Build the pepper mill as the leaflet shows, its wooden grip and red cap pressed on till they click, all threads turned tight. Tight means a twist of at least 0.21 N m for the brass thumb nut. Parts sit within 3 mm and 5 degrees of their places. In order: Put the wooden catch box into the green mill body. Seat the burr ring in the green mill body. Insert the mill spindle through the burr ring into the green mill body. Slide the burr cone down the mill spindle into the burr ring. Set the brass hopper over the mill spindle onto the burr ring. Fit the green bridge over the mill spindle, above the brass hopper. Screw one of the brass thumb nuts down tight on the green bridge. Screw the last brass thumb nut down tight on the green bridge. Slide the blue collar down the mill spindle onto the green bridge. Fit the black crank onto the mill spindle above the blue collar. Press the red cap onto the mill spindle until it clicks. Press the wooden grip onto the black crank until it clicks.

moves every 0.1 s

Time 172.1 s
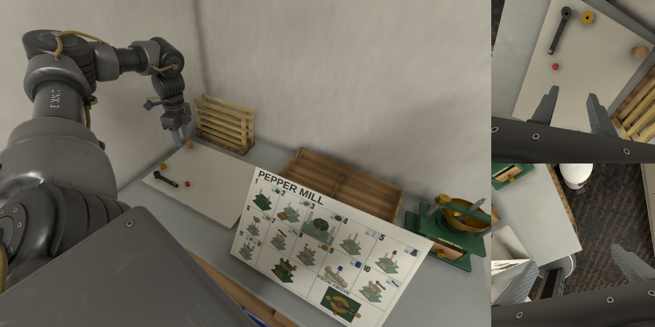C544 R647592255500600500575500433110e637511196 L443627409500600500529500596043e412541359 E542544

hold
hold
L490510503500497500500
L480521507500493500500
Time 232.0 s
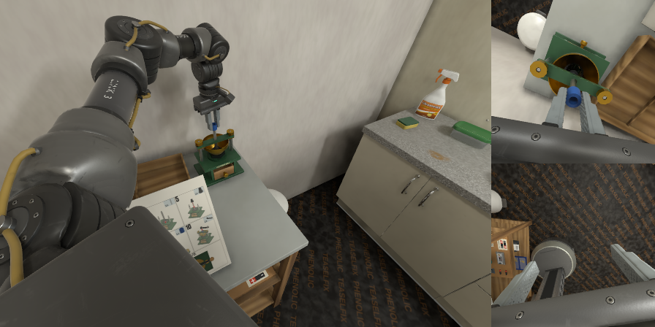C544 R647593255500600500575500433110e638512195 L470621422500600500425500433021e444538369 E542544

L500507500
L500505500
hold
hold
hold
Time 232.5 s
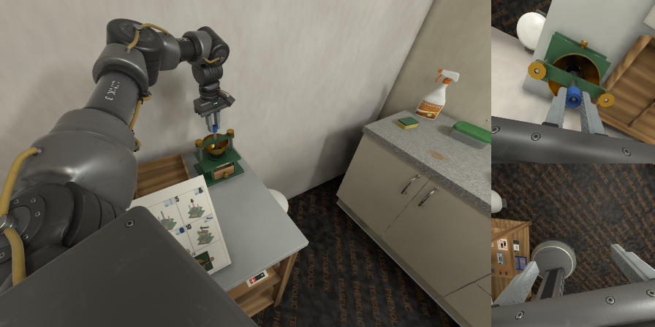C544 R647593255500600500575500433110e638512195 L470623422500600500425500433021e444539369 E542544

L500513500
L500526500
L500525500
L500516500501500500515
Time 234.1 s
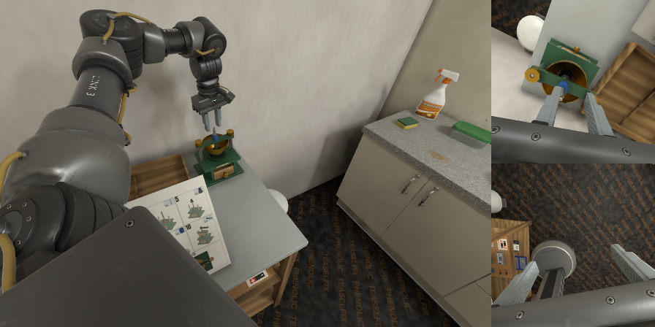C544 R647594255500600500575500433110e637512196 L471616413500600500426500432036e434535367 E542544

L501508471
L501505484
L501502495
hold
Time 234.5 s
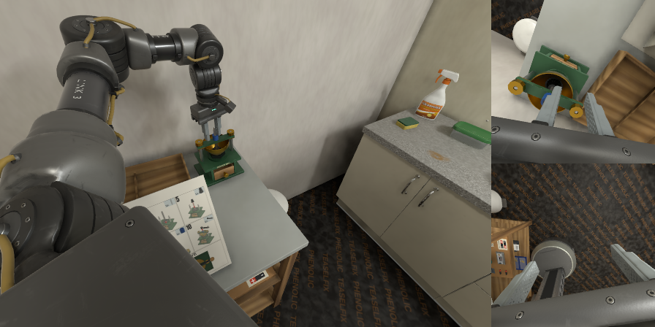C544 R647593255500600500575500433110e638512196 L472619405500600501427500432036e429536365 E542544

hold
hold
B500500504
B500500511
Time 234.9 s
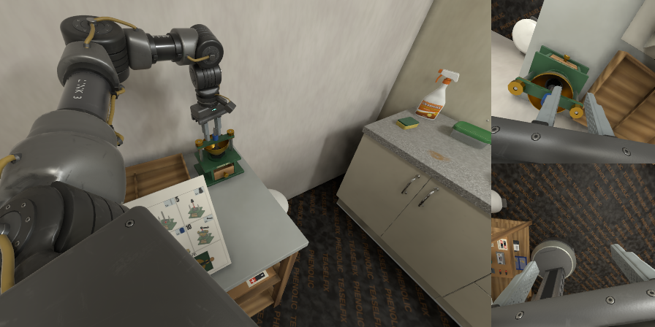C544 R647593255500600500575500433110e638512195 L472619405500600500427500432036e429536365 E542544

B500500520
B500500528
R499499502 L498501500 B500500535
B500500541
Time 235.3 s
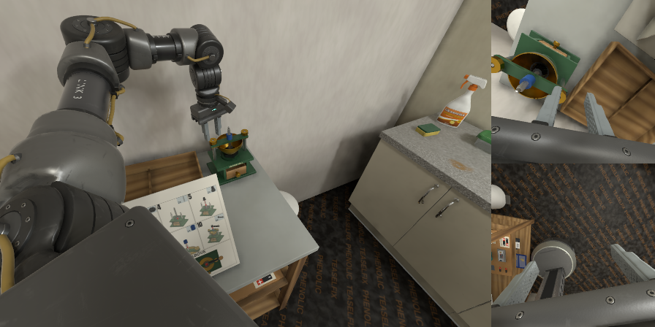C544 R647593255500600500575500433110e637512196 L471619405500600500427500432036e428537365 E542544

B500500548
R499500500 L499499500 B500500554
B500500561
B500500566
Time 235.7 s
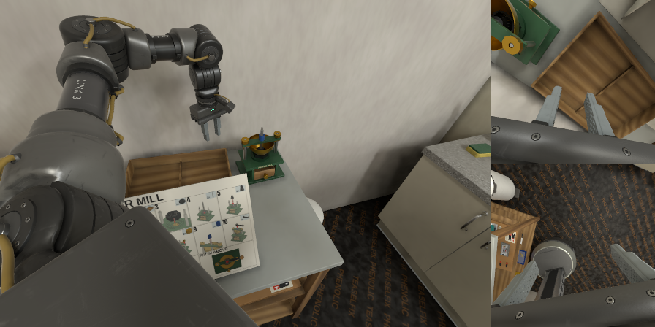C544 R646594255500600500575500433110e637512196 L471619405500600500427500432036e428537365 E542544

L499500500500499499500 B500500570
L499500500 B500500574
B500500577
R499500500 L499500499 B500500579
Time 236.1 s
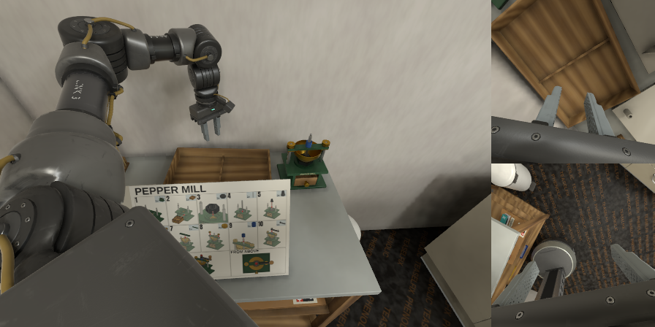C544 R647593255500600500575500433110e638512196 L471619405500600500427500431036e428537365 E542544

R500500500 B500500583
B500500583
L499500500 B500500582
B500500582
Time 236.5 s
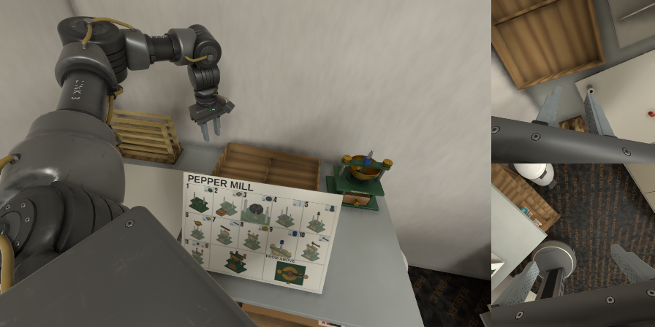C544 R647593256500600500575500433110e638512196 L471619405500600500427500431036e427537365 E542544

B500500580
B500500579
B500500575
B500500572
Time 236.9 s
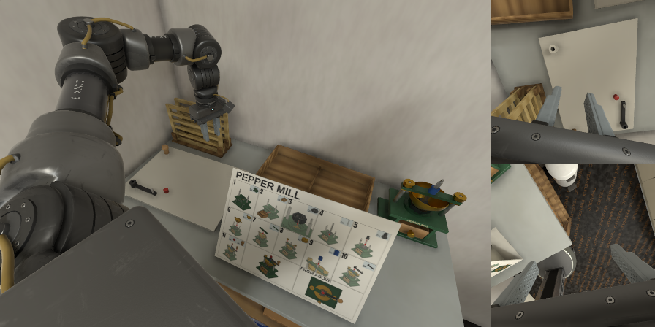C544 R647593256500600500575500433110e638512196 L471619405501600500427500431036e427537365 E542544

B500500569
B500500563
L501499500 B500500557
B500500550
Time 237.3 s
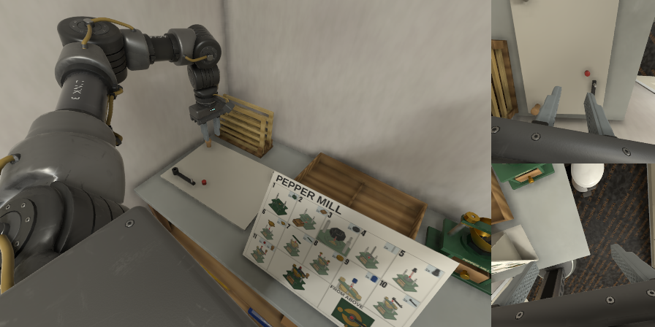C544 R647593256500600500575500433110e638512196 L471619405501600500427500431036e428537365 E542544

R501500498 B500500544
B500500538
L501500499 B500500531
R500500499 B500500523
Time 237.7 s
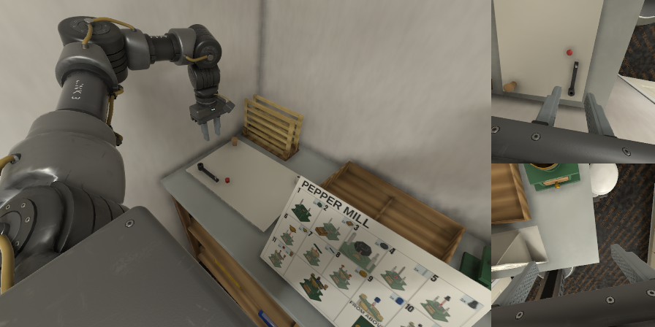C544 R647593255500600500575500433110e638512197 L471619405501600500427500431036e426537364 E542544

B500500515
R501500498 L502499500500501501500 B500500507
hold
hold
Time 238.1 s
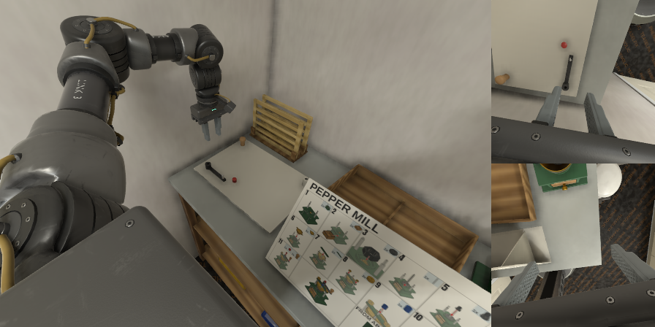C544 R647593255500600500575500433110e638512195 L472619405500600500427500432036e429537365 E542544

hold
hold
hold
L498514503
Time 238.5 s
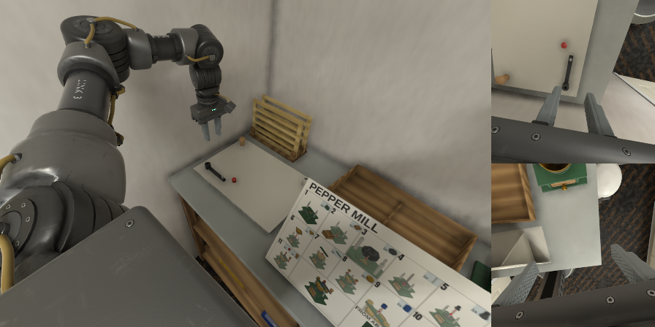C544 R647593255500600500575500433110e638512195 L472619405500600500427500432036e429537365 E542544

L496528507500499500497
L494540510
L494546512
L493549512500499499500
